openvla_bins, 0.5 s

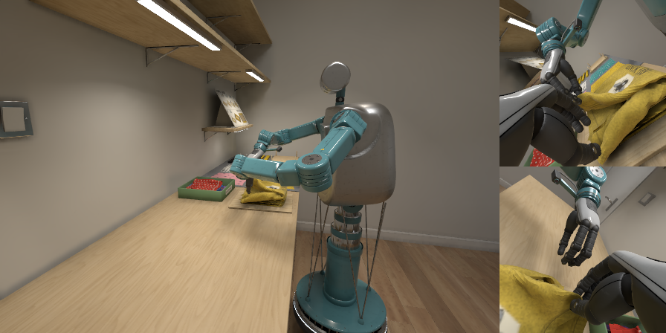R 11 50 1190, -10 99 11, -63 3 -77, 0, tips 16 41 123, 21 56 124, 4 56 124. L -2 93 1089, 3 80 60, -9 60 -80, 29, tips 15 -25 124, 21 -69 125, 4 -69 125. Base. Camera 1220, 1 -98 -22

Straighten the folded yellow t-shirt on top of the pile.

134 121 132 115 102 133 0 128 128 128 128 128 128 128 128 128 131 131 140 122 131 129 77 128 128 128 128 128 128 128 128 128 128 128 128
